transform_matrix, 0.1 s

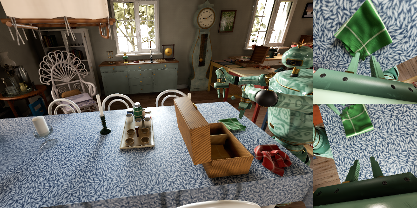R 508 -197 153, -7 42 -91, 98 18 0, 30. L 404 23 87, 5 5 -100, -55 -83 -7, 30. Base. Camera 857 1073 683, 16 -88 -44, -99 -17 -3
right matrix: -0.161 0.984 -0.072 0.508 0.891 0.177 0.417 -0.197 0.423 0.003 -0.906 0.153; gripper: 0.030
left matrix: 0.835 -0.549 0.046 0.404 -0.551 -0.833 0.055 0.023 0.008 -0.071 -0.997 0.087; gripper: 0.030
base: 0.000 0.000 0.000

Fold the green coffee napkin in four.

right matrix: -0.161 0.984 -0.072 0.507 0.891 0.177 0.418 -0.197 0.424 0.003 -0.906 0.153
left matrix: 0.907 -0.420 0.038 0.416 -0.421 -0.905 0.053 0.015 0.013 -0.064 -0.998 0.095; gripper: 0.034
